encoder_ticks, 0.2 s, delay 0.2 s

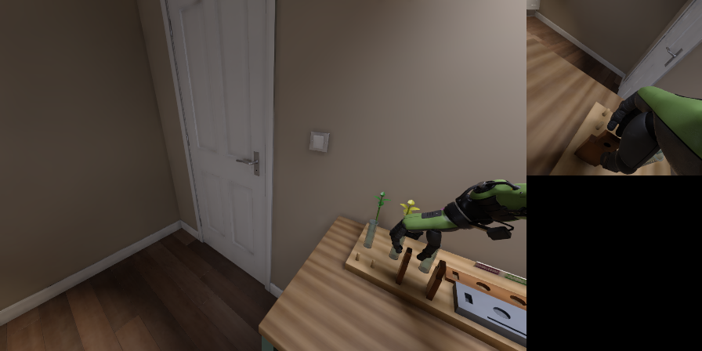R joints -38 130 75 52 94, 535 -417 129, 0 1 -100, 66 75 1, 32, tips 15 23 124, 24 70 125, 6 70 125, -10 40 66. Torso joints 595. Base. Head -1 23. Camera 142 -3 527, 92 -2 -39, -3 -100 0
1620,3528,2901,2641,3122,32,15,23,124,24,70,125,6,70,125,-10,40,66,595,0,0,2048,2031,2309

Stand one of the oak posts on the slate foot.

1606,3521,2920,2601,3109,32,15,23,124,24,71,125,6,70,125,-10,40,65,594,0,0,2048,2031,2309
